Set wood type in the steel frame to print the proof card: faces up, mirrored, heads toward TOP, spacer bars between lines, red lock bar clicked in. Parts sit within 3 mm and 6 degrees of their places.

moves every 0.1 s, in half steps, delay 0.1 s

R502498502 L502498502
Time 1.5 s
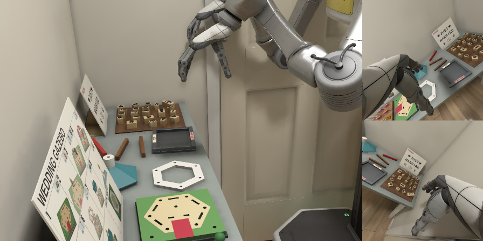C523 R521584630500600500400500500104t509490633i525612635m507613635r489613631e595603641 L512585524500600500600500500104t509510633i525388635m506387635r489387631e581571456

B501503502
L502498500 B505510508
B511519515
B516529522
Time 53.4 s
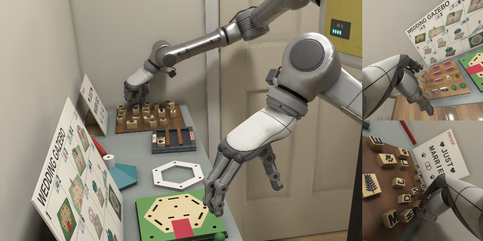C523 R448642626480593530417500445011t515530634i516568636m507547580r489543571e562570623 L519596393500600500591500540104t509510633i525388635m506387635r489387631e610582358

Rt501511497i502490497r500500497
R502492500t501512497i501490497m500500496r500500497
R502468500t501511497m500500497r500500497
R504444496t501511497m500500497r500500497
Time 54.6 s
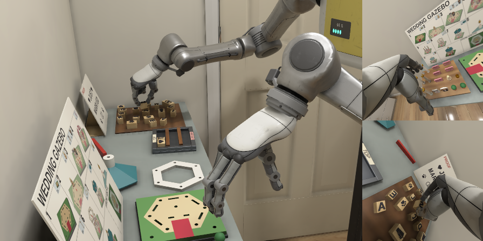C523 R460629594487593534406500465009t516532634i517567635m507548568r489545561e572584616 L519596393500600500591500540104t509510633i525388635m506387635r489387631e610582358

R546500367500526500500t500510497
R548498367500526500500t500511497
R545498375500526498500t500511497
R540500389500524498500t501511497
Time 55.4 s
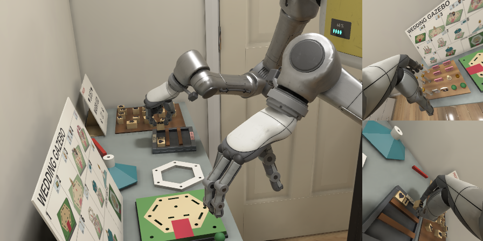C523 R476631550498593536400500497010t516532634i517567635m507548568r488547560e569610583 L519596392500600500591500540104t509510633i525388635m506387635r489387631e609582358

R502510498t501511497
R502506500t501511497
R502502500500500500500t501511497
hold
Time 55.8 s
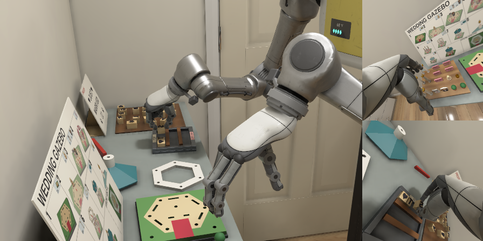C523 R476633549499593536400500497010t516532634i517567635m507548568r488547560e569611582 L519596392500600500591500540104t509510633i525388635m506387635r489387631e610582358

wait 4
R500500502
hold
hold
hold
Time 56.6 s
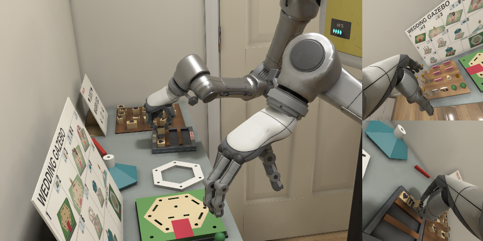C523 R476634549499593536400500497010t516532634i517567635m507548568r488547560e569611582 L519596392500600500591500540104t509510633i525388635m506387635r489387631e610582358

R500500500502502500500
R498506500504504500500
R500512500
R502516500
R502518498
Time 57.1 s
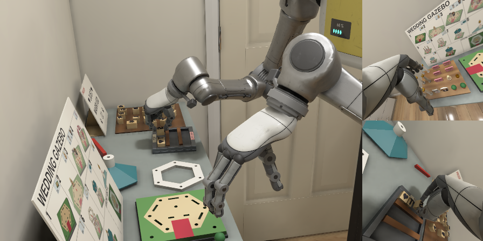C523 R475635549500593538400500499010t516532634i517567635m507548568r488547560e569611581 L519596392500600500591500540104t509510633i525388635m506387635r489387631e610582358

R502518496
R502514496
R502508496t501508498i501492498
R502504498t500503499i500497499
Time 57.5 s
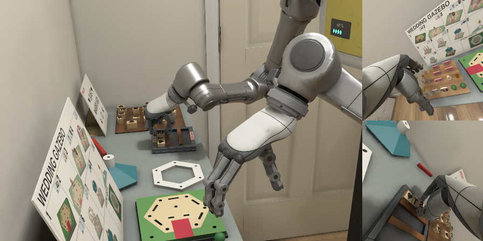C523 R475639549500593538400500498010t516532634i517567635m507548568r488547560e570611580 L519596392500600500591500540104t509510633i525388635m506387635r489387631e610582358

Rt500499500i500501500
hold
R502498500t500499500i500501500
Rt500499500
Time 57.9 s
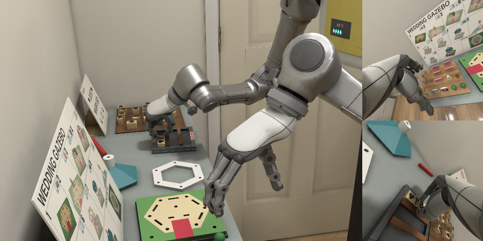C523 R475640548500593538400500498012t515530634i517569635m507548568r488547560e570612580 L519596392500600500591500540104t509510633i525388635m506387635r489387631e610582358

Rt500497500i500503500
hold
Ri500503500m500499503r500499503
Ri500502500m500499506r501497506
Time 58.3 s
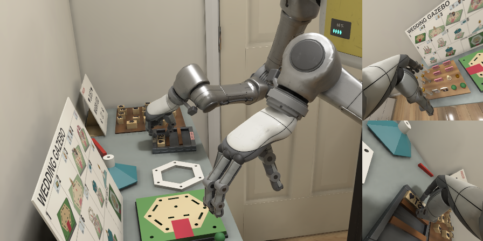C523 R476640548500593538400500498016t515528634i517571635m507548568r488547560e570612580 L519596392500600500591500540104t509510633i525388635m506387635r489387631e610582358

Rm499500506r501497507
Rm499500507r500498507
Ri499501500m500500502
Rm500500502r500500503
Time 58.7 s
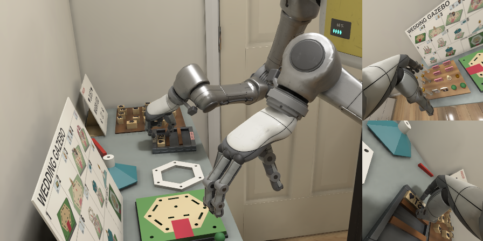C523 R475640548500593538400500498017t515527634i517573635m507547575r489544568e570612580 L519596392500600500591500540104t509510633i525388635m506387635r489387631e610582358

Rm500500502
R502496500m500499503
R502482500m500500502
R502466502500502500500i500499500m500501502e482496503
R501462512498512498500t500501500i501497499
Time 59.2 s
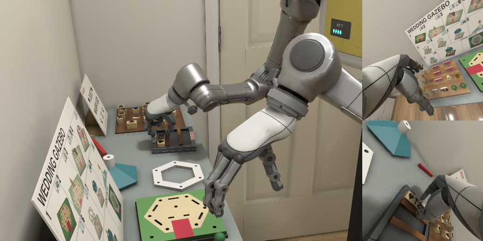C523 R476638548500593538400500498017t515527634i516574635m507546579r489544571e570612580 L519596392500600500591500540104t509510633i525388635m506387635r489387631e610582358

R500466526493526491500t500506499i501493498m500500499r500500499
R499478544487548485500t500501500i500499500m500500501r500500501
R499490562481564481500t500501500i500499500m499500500r500500501
R503498572477574480500t500504499i500495499m500500498r500500498
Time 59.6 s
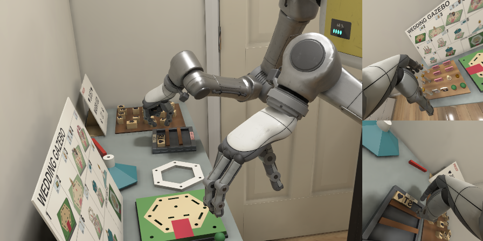C523 R476632554512594531402506518012t515530633i517570634m507547579r489544571e565612576 L519596392500600500591500540104t509510633i525388635m506387635r489387631e609582358

R504498579475578484500t500498501i500502501m500500501r500499500
R508498581475576492500r500500501e470502470
R510496581476574498500t499497501i499504501e475506454
R512498581482574505500e477510434
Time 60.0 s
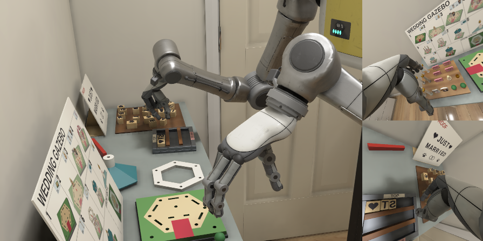C523 R477632569531595499427524564014t515529634i517572636m507547580r489543571e559614567 L519596392500600500591500540104t509510633i525388635m506387635r489387631e609582358

R514500577487574509500e479506438
R514500575495572514500e487502461
R516500575501572518500e496502478
R516500575508572521500
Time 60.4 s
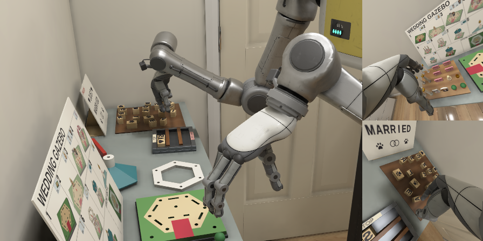C523 R479632584517595473468531590015t515528634i516573636m507547580r489544572e555615556 L519596392500600500591500540104t509510633i525388635m506387635r489387631e609582358

R517498571517572519500
R515498569525572516500
R513498565529572512500
R509500561531570508500e480494495
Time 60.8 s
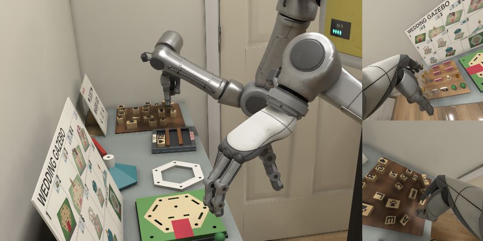C523 R481632600490598481516521597015t515528634i516573636m507547580r489544572e554615553 L519595393500600500591500540104t509510633i525388635m506387635r489387631e609582358

R508502555532564504500
R507506543526550502500
R504512528518534501500
R503516516510518499500
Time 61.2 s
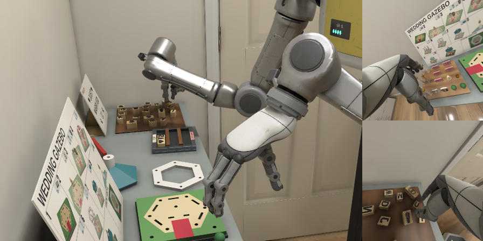C523 R483632613483598508557504582015t515528634i516573636m507547580r489544572e550614552 L519596393500600500591500540104t509510633i525388635m506387635r489387631e609582358

R504516506
R502512500502502500500
R502506500
hold
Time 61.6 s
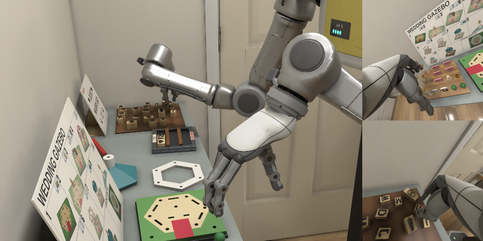C523 R483636615484598513564500577015t515528634i516573636m507547580r489544572e549614552 L519596393500600500591500540104t509510633i525388635m506387635r489387631e609582358

R502500500
hold
hold
R502506500
R504514498500498500500
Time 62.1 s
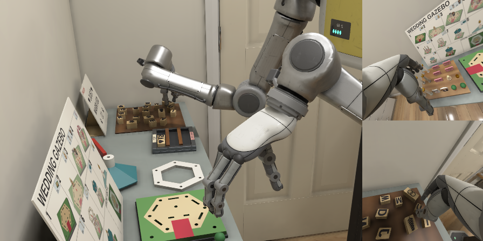C523 R483636615484598514564500577015t515528634i516573636m507547580r489544572e549614551 L519596392500600500591500540104t509510633i525388635m506387635r489387631e609582358

R504520498
R502520500t500503500i500498500
R502514500t501506500i500495500
R502506500i500495500
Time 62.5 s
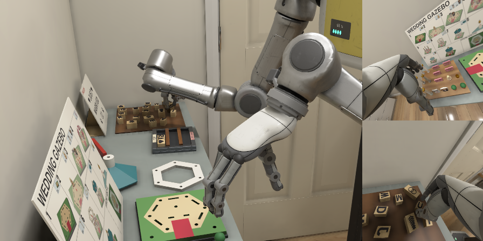C523 R483640615484598514563499577015t515529634i516573636m507547580r489544572e550614551 L519596392500600500591500540104t509510633i525388635m506387635r489387631e609582358

R502502500t501505500i501494500
Rt500502499i500496499r500500499
Rt500507498i501492498m500500498r500500498
Rt501511496i502489496m500500496r500500497
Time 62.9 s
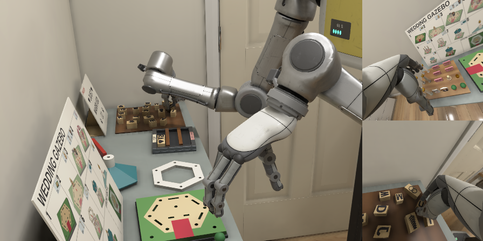C523 R483641615484598514563499577010t516532635i516569636m507547580r489544572e550614551 L519596392500600500591500540104t509510633i525388635m506387635r489387631e609582358

Rt501512497r500500497
Rt501512497i502488497m500500497r500500497
R502494500t501512497m500500497r500500497
R502468500t501512497m500500497r500500497
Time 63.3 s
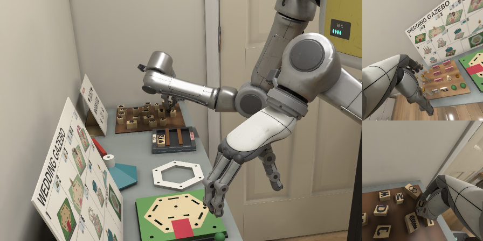C523 R483642615484598514563499577008t516533634i517568635m507547576r489544568e551614551 L519596392500600500591500540104t509510633i525388635m506387635r489387631e609582358

R502444498500498502500t501512497m500500497r500500497
R501442490496488504500t501512497m500500497r500501497e497498510
R501454482492476505500
R500474468485456507500t501512497m500500497r500501497
